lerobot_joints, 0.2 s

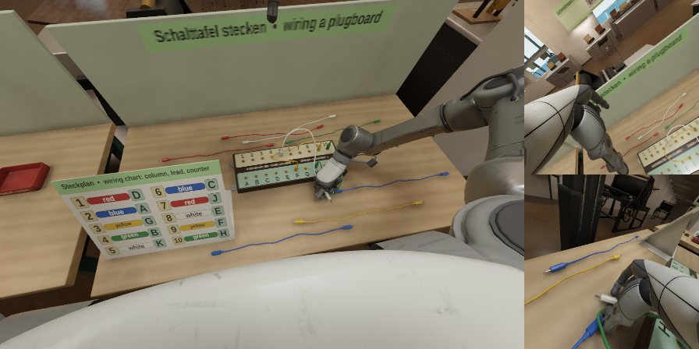R joints 63 66 -118 89 -37 47 67, 390 -315 808, -24 -9 -97, -36 93 0, 12, tips 16 31 122, 18 71 124, 7 47 80, -11 43 71. L joints 117 32 -69 85 -98 94 -103, 553 -106 1360, 0 0 -100, -100 0 0, 73, tips 9 10 133, 16 -112 134, 6 -47 80, -11 -44 71. Torso joints 814. Base. Head -10 59. Camera 123 -15 1496, 50 -9 -86, -18 -98 0
{"right_j1.pos": 63.4, "right_j2.pos": 65.5, "right_j3.pos": -118.4, "right_j4.pos": 89.2, "right_j5.pos": -36.9, "right_j6.pos": 47.5, "right_j7.pos": 66.9, "right_grip.pos": 12, "right_thumb_x.pos": 16.4, "right_thumb_y.pos": 30.9, "right_thumb_z.pos": 122.1, "right_index_x.pos": 17.9, "right_index_y.pos": 71.1, "right_index_z.pos": 123.8, "right_middle_x.pos": 7.0, "right_middle_y.pos": 47.2, "right_middle_z.pos": 80.4, "right_ring_x.pos": -10.6, "right_ring_y.pos": 43.1, "right_ring_z.pos": 71.4, "left_j1.pos": 117.1, "left_j2.pos": 31.9, "left_j3.pos": -68.7, "left_j4.pos": 84.5, "left_j5.pos": -97.7, "left_j6.pos": 94.5, "left_j7.pos": -102.6, "left_grip.pos": 71, "left_thumb_x.pos": 8.7, "left_thumb_y.pos": 10.1, "left_thumb_z.pos": 133.0, "left_index_x.pos": 16.4, "left_index_y.pos": -112.2, "left_index_z.pos": 134.0, "left_middle_x.pos": 6.5, "left_middle_y.pos": -46.9, "left_middle_z.pos": 80.3, "left_ring_x.pos": -10.5, "left_ring_y.pos": -43.6, "left_ring_z.pos": 71.3, "t1.pos": 813.8, "forward.pos": 0.0, "left.pos": 0.0, "turn_left.pos": 0.0, "pan.pos": -10.4, "tilt.pos": 59.0}

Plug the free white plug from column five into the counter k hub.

{"right_j1.pos": 63.4, "right_j2.pos": 65.5, "right_j3.pos": -118.4, "right_j4.pos": 89.2, "right_j5.pos": -36.9, "right_j6.pos": 47.4, "right_j7.pos": 66.9, "right_grip.pos": 5, "right_thumb_x.pos": 17.4, "right_thumb_y.pos": 35.9, "right_thumb_z.pos": 122.1, "right_index_x.pos": 18.9, "right_index_y.pos": 66.2, "right_index_z.pos": 123.8, "right_middle_x.pos": 6.9, "right_middle_y.pos": 47.2, "right_middle_z.pos": 80.5, "right_ring_x.pos": -10.6, "right_ring_y.pos": 43.8, "right_ring_z.pos": 70.9, "left_j1.pos": 117.1, "left_j2.pos": 31.9, "left_j3.pos": -68.7, "left_j4.pos": 84.5, "left_j5.pos": -97.7, "left_j6.pos": 94.5, "left_j7.pos": -102.6, "left_grip.pos": 71, "left_thumb_x.pos": 8.8, "left_thumb_y.pos": 9.9, "left_thumb_z.pos": 133.1, "left_index_x.pos": 16.3, "left_index_y.pos": -112.5, "left_index_z.pos": 134.8, "left_middle_x.pos": 6.6, "left_middle_y.pos": -47.5, "left_middle_z.pos": 80.6, "left_ring_x.pos": -10.4, "left_ring_y.pos": -43.1, "left_ring_z.pos": 71.8, "t1.pos": 813.7, "forward.pos": 0.0, "left.pos": 0.1, "turn_left.pos": 0.0, "pan.pos": -10.4, "tilt.pos": 59.0}
